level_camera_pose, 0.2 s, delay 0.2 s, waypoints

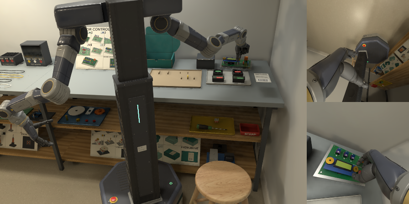R 527 678 1711, 0 100 3, 51 -2 86, 18, tips 15 24 125, 15 70 125, 6 44 74, -10 41 65, -22 41 58. L -576 797 1131, 77 38 52, 7 -85 52, 96, tips 15 12 123, 21 -106 124, 4 -106 125, -13 -107 122, -28 -104 102. Base. Camera 1545, -3 50 87, 100 6 0
R632670678500600503551498586018t500500500i500500500m500500500r500500500l500500500 L356699533577538552507415552096t500500500i500500500m500500500r500500500l500500500 B500500500

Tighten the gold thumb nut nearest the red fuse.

R632667678500600502551498586019t500499500i500501500r500499501l500499501 L356699533576539552507415552096
